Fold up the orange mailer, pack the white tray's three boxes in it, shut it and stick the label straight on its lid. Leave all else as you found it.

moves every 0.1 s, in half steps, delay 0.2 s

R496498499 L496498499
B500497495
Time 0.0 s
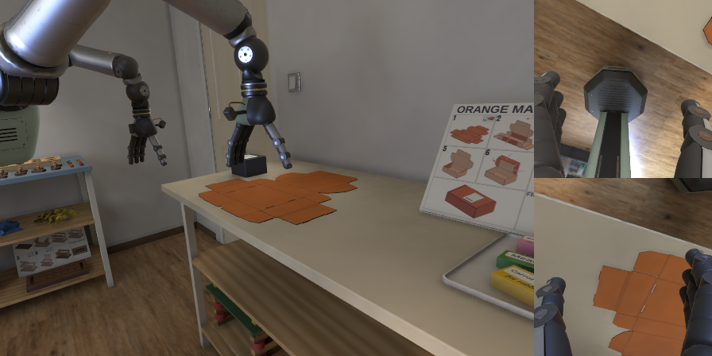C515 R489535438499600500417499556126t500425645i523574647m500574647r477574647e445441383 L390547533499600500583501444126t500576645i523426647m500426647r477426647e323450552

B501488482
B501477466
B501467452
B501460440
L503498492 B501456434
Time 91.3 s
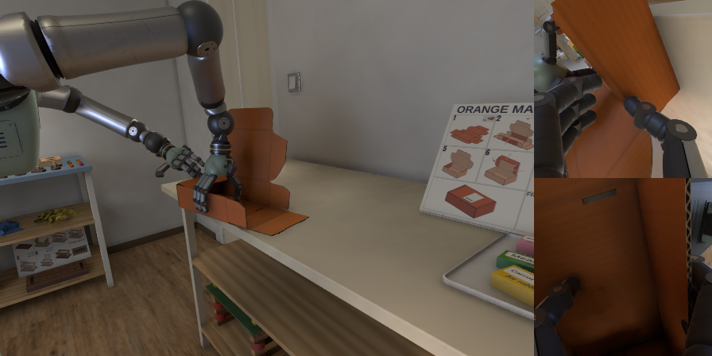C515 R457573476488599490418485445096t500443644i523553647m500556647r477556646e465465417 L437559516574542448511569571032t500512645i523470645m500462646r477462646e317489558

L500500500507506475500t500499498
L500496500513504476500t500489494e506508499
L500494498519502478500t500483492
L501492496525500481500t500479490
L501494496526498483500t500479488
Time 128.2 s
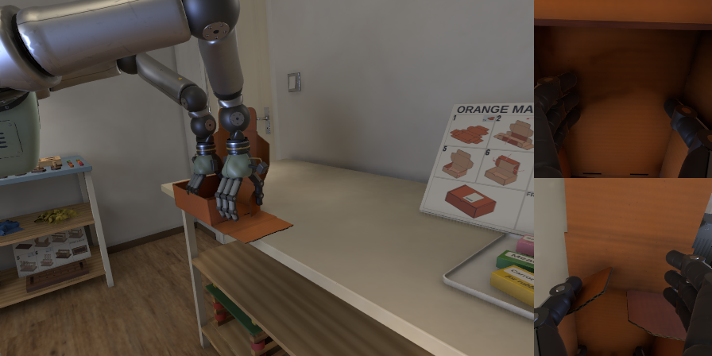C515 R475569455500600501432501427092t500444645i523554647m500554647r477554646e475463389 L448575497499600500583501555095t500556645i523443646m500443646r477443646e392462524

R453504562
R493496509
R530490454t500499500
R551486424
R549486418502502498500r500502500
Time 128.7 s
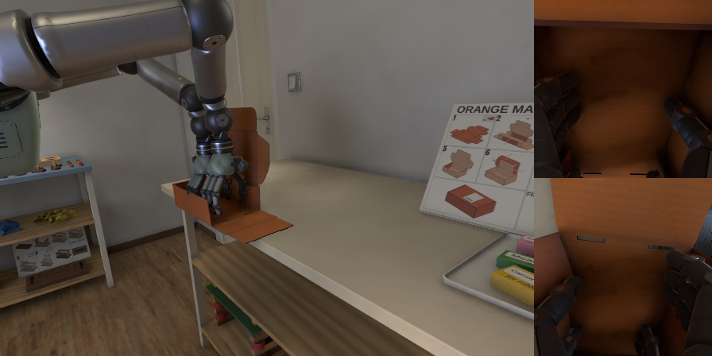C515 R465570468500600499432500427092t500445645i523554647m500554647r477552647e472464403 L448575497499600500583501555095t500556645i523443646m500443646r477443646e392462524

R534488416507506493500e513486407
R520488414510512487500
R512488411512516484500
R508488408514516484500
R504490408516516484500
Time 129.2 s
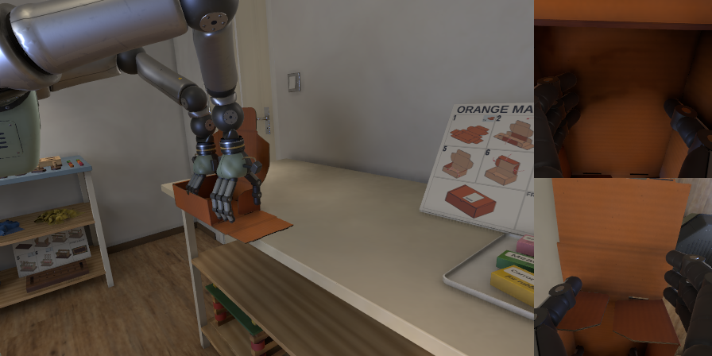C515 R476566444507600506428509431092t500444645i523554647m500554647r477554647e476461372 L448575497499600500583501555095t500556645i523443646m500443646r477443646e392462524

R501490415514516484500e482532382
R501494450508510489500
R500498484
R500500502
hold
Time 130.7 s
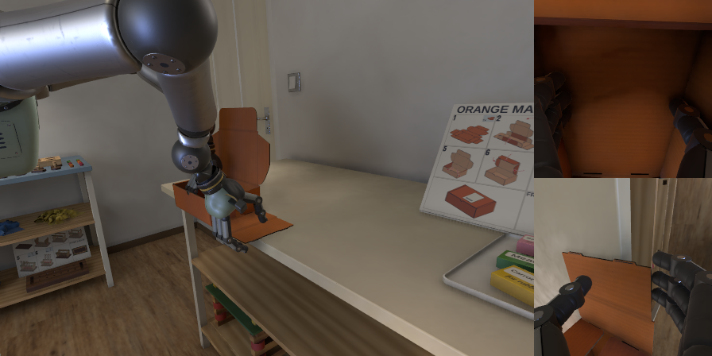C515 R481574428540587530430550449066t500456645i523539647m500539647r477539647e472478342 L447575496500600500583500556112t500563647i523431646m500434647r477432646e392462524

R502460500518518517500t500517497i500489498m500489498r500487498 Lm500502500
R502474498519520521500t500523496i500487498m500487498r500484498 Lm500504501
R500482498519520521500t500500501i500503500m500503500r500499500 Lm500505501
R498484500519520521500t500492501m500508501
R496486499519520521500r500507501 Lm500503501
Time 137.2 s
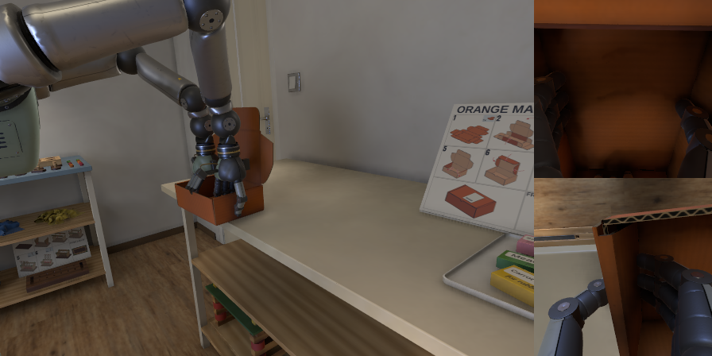C515 R469572461500600500441500581018t500486646i523522646m500522644r477527648e469454403 L448576496499600500583501556119t500569645i523432647m500432646r477432646e392462524

R504496513484498488500
R504496513484496488500 Lm500500501
R504496513484496488500t500502498 Lt500509497
R505496511486498486500t500504497e464494556 Lt500509497
R505496509491498491500t500506495
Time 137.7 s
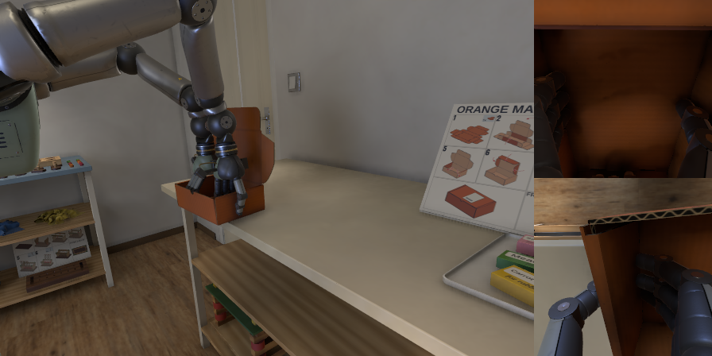C515 R470572462508599487440515579018t500485646i523521645m500520643r477527648e462452416 L448576497499600500582501557120t500570645i523432647m500432647r477432647e392462524

Rt500512493m500490497 Lm500499500
Rt500517491i500497500
Rt500521489 Lm500499499
Rt500508500i500493502m500493502r500494499
Rt500518496i500485494m500488497r500486497 Lr500496498
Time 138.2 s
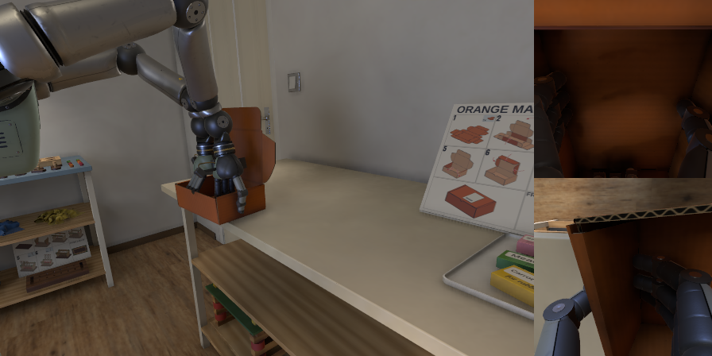C515 R471572463513598482440522577019t500482645i523519645m500518643r477527648e459451421 L448576497499600499582501558120t500570645i523432647m500433647r477433647e392463524

Rm500487496r500484495
Rm500488496r500484495
Ri500490495m500491497r500485494 Lt500507497i500500499r500495498
Ri500493497m500493498r500485493
Rm500494499r500485493
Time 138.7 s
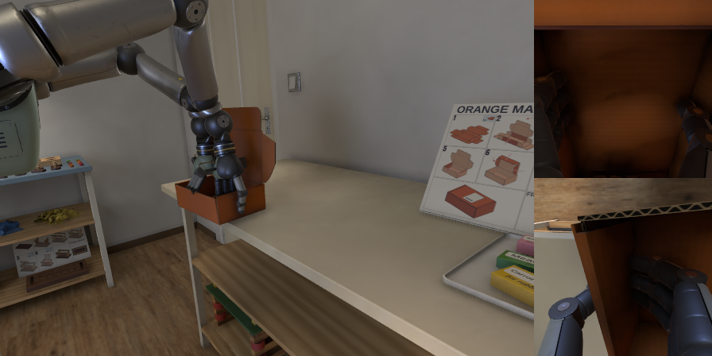C515 R471572463513598482440522577012t500485647i523514643m500514643r477516645e459451420 L448576497499600499582501558121t500570645i523432647m500432646r477433647e392463524

Rr500485493
Lt500507498r500495499
Li500501501m500500501
hold
hold
hold
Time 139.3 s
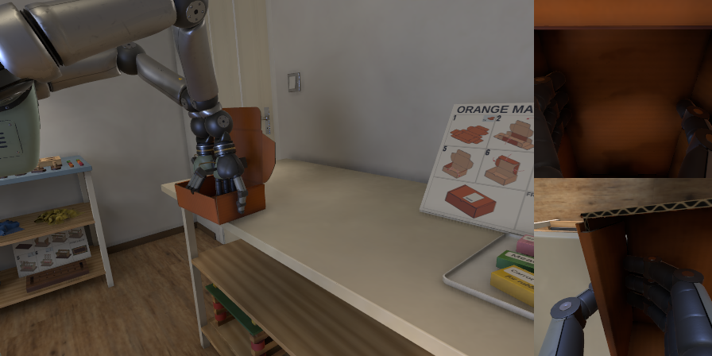C515 R471572463513597482440523577005t500487647i523509641m500509643r477509642e459451421 L448576497499600499582501558121t500570645i523432646m500432647r477433647e392463525

R499500504509500505500t500505498i500509505m500507503r500508504e522510471 Lr500494498
R500502502518502513500t500515493i500504504m500502502r500503503e545520439
R502504500522502517500t500525487i500498501m500496500r500497500e551528424 Lt500506498
R502504500522500517500t500531481i500490496m500489496r500488495e547534424
R499506504524500517500t500528483m500488495r500486494e543540423 Lm500501500
R499506504522500517500t500527484i500491496m500487495r500484493e536542428
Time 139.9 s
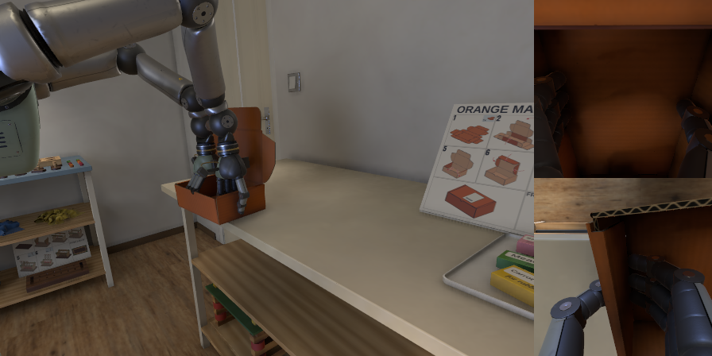C515 R472572462506599492440510579005t500490645i523513645m500512645r477513645e466454410 L448576497499600499582501558121t500570645i523432647m500432647r477433647e392463525

R499508504522500515500t500526485 Lr500493498
R499508504522500515500
R499508504
Rt500525486m500486494r500483492
R497508508502500502500 Lt500506498
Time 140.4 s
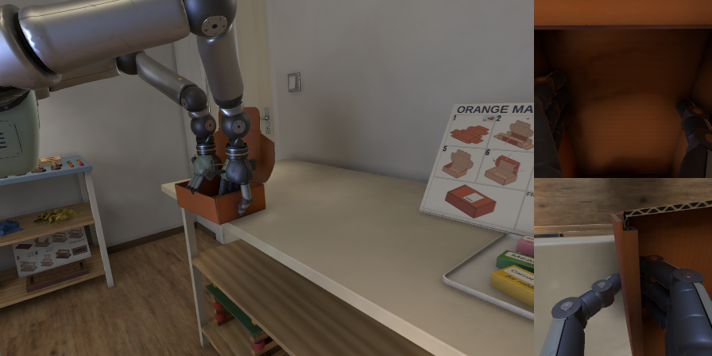C515 R472572462490599513440484578003t500492644i523513645m500513645r477513645e475462389 L448576497499600499582501557121t500570645i523432647m500432647r477433647e392463525

hold
Rt500524487r500482491 Lr500492498
hold
R497504508 L496508499r500492497
R499502508 L498504500t500505498
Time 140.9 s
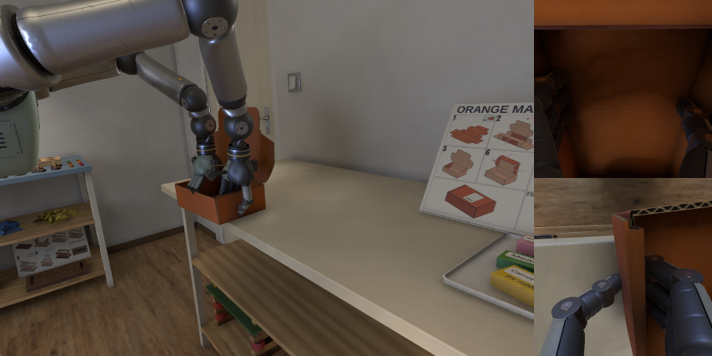C515 R472572462489599513439483578003t500492644i523513645m500513645r477513645e475462389 L448576497499600499582501557120t500570645i523432647m500432647r477433647e392463525

R510502515502502500500t500523488r500481491 L511502510502506498500r500491497
R523502525502504500500 L526502520r500491497
R536502531500504500500 L539502525502508498500
R542502534500504500500r500480489 L547502528
R546502534502506500500 L548502531502506498500e521526479
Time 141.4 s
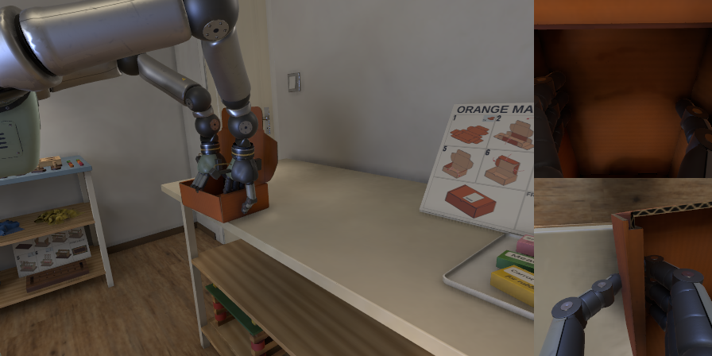C515 R477572466489599513440483579004t500492644i523513645m500513645r477513645e475463392 L453576501499600500583501555120t500569645i523432647m500432647r477432647e393463523

R544502534 L548502531500506498500t500506497e524530475
R540502532502504498500 L543502528500506498500r500491496e522526475
R531502524500504498500 L533502523t500507497e520520474
R518502515t500522489r500479489 L519502511
hold
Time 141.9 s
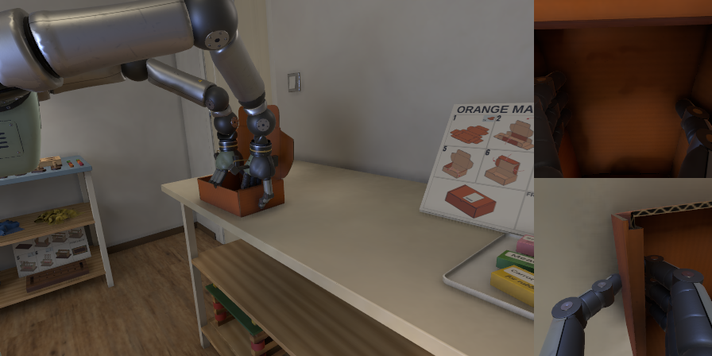C515 R487572473490599514443483580004t500492644i523513645m500513645r477513645e473465399 L464576509499600499585501553120t500569645i523432647m500432647r477433647e398468518

R500502502502502500500
Lt500507498
Rt500517492i500493497m500489495r500484492
R500500502t500506498i500498499m500496499r500494498
R500498502t500499500i500501500m500501500r500501500
Lr500490497
R500496502t500499500i500501500m500501500
R500494500i500501500r500500499
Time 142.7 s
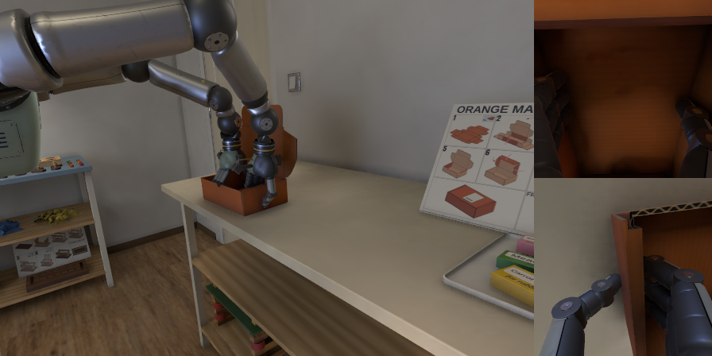C515 R489572474490599514443483581007t500490644i523514645m500514646r477515646e473465401 L466576510499600500585501552120t500569645i523432647m500432647r477433647e399469516

R498494500t500498500i500503500m500503500r500503500 Lr500490496
R498494500t500493499i500505500m500505500r500506500 Lt500508497
R498488502498500498500t500489499i500505501m500505500r500507501
R501460508489496490500t500491500r500504501
R502434512480492485500t500495501m500501501r500501501
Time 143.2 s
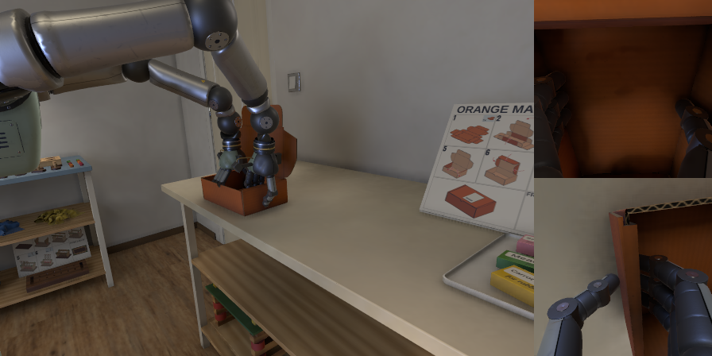C515 R489570475491599514443483581017t500484644i523518645m500518646r477520646e473464401 L466576510499600500585501552119t500569645i523432647m500432647r477432647e399469516

R508422501480494487500i500500501r500499501
R514428484485498490500r500498500e486474514 Li500502501
R513462480m500499500r500498500 Lt500509497
R504502488r500498500
R498516498 Lr500489496
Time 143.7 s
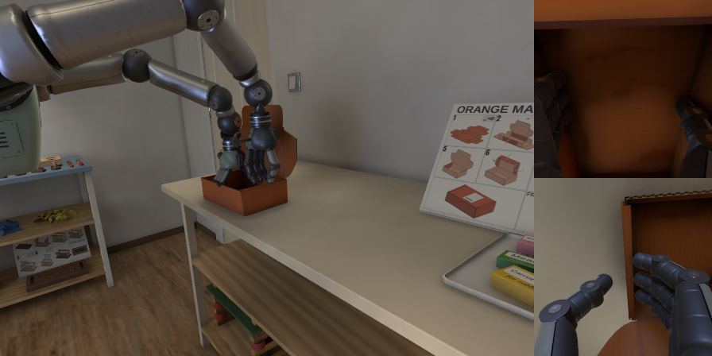C515 R492554474500600501439500580023t500479645i523519647m500520647r477521647e468455407 L466576510499600500585501552120t500569645i523432647m500432647r477432647e399469516

R498516502
R498510502
Li500502500
hold
hold
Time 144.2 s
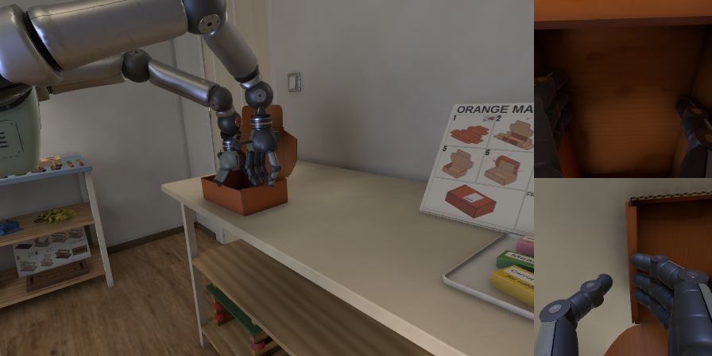C515 R492557473500600500439500579022t500479645i523518646m500518646r477519647e468457407 L466576510499600500585501552120t500569645i523432647m500432647r477433647e399469516

R498514498i500502501m500502501 Li500501500
R500520498
R501526496i500503502 Lr500488496
R501530496 Lr500488495
R501534494i500505504m500502501
R503538494i500506505m500501500 L498502500502502498500m500500499r500487495
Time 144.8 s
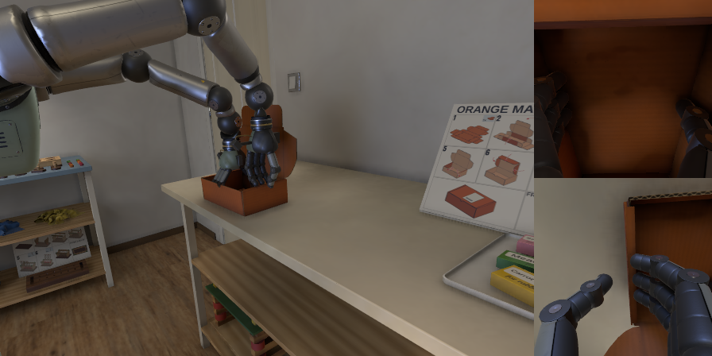C515 R492558474499600501439499579023t500479645i523516644m500519647r477519647e468458408 L466576510499600499585501552120t500570645i523433646m500432647r477433647e399469516

Ri500508507m500499500
Ri500510508 Li500500501
R506534489i500511509 Lm500499501
R506530489i500513510 Lr500486495
R506514489i500514511 Lt500509496
